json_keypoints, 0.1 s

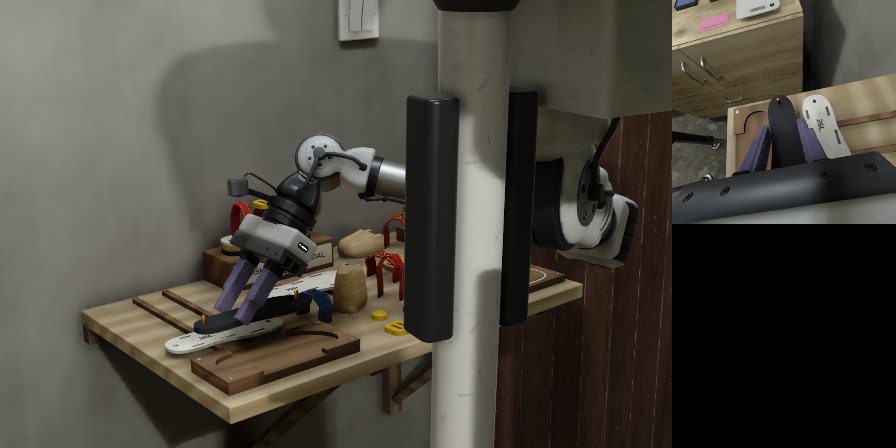R 654 138 905, -14 64 -75, 98 22 0, 37. Base. Camera -417 518 1328, 86 -43 -27, -45 -89 -3
{"arm": {"points": [670.6, 60.7, 995.1, 625.9, 131.7, 904.7, 681.9, 144.2, 904.9]}, "base": [0.0, 0.0, 0.000]}

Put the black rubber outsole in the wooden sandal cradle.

{"arm": {"points": [630.9, 50.4, 987.0, 585.9, 121.3, 896.8, 640.5, 133.7, 896.7]}, "base": [-0.1, -0.3, 0.000]}
